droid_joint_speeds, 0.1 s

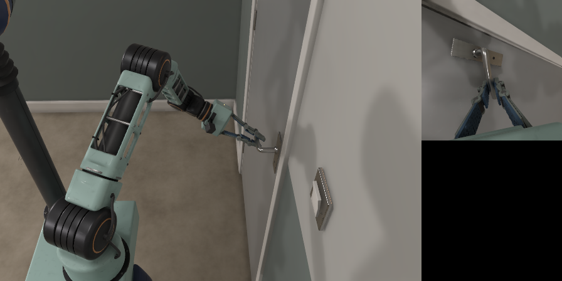R joints -66 56 6 91 -82 69 22, 447 449 986, 86 -22 -45, -50 -41 -76, 14. Torso joints 435. Camera 281 -420 1896, 1 69 -72, 100 -2 0

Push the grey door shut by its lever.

[0.05, -0.30, 0.00, 0.32, -0.20, -0.35, 0.67, 0.99, 0.000]
